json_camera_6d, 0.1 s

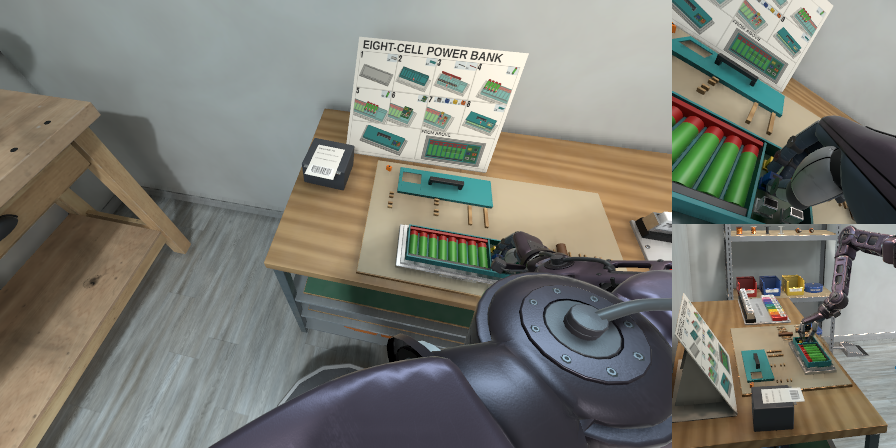R 360 70 615, -5 38 92, 42 -83 36, 3, tips 12 32 104, 21 46 105, 5 48 105, -9 36 47, -18 35 43. Base. Camera 613, 0 -55 -84
{"arm": {"position": [0.360, 0.070, 0.615], "rotation": [-0.906, -0.405, 0.122, 0.421, -0.832, 0.362], "gripper": 0.003, "thumb": [0.012, 0.032, 0.104], "index": [0.021, 0.046, 0.105], "middle": [0.005, 0.048, 0.105], "ring": [-0.009, 0.036, 0.047], "little": [-0.018, 0.035, 0.043]}, "base": [0.000, 0.000, 0.000]}

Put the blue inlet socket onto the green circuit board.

{"arm": {"position": [0.361, 0.071, 0.616], "rotation": [-0.907, -0.404, 0.121, 0.419, -0.832, 0.363], "gripper": 0.000, "thumb": [0.015, 0.042, 0.101], "index": [0.019, 0.040, 0.104], "middle": [0.005, 0.043, 0.102], "ring": [-0.009, 0.036, 0.046], "little": [-0.018, 0.035, 0.043]}, "base": [0.000, 0.000, 0.000]}
